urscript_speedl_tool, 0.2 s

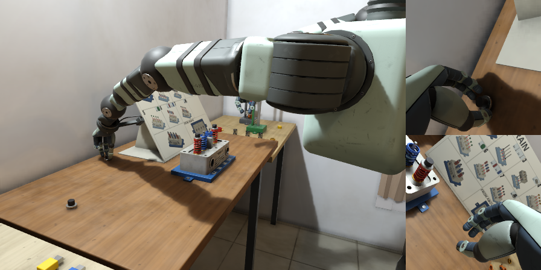R 158 194 1016, 0 100 0, -95 0 32, 15, tips 12 26 105, 20 53 105, 6 53 105, -9 34 55. L -302 330 893, -1 100 0, 65 0 -76, 25, tips 12 -21 104, 20 -58 105, 5 -58 105, -8 -34 55. Base. Camera 350, 1 27 96, 100 -3 0

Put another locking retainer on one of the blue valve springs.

speedl(in_tool([0.000, 0.000, 0.000, 0.00, 0.00, 0.00]), a=5) # right
rq_move(207) # right
set_thumb([0.000, 0.000, 0.000]) # right
set_index([0.000, 0.000, 0.000]) # right
set_middle([0.000, 0.000, 0.000]) # right
set_ring([0.000, 0.000, 0.000]) # right
speedl(in_tool([0.000, 0.000, 0.000, 0.00, 0.00, 0.00]), a=5) # left
rq_move(203) # left
set_thumb([0.000, -0.015, 0.000]) # left
set_index([0.000, 0.015, 0.000]) # left
set_middle([0.000, 0.015, 0.000]) # left
set_ring([0.000, 0.000, 0.000]) # left
set_base([0.000, 0.000, 0.00])
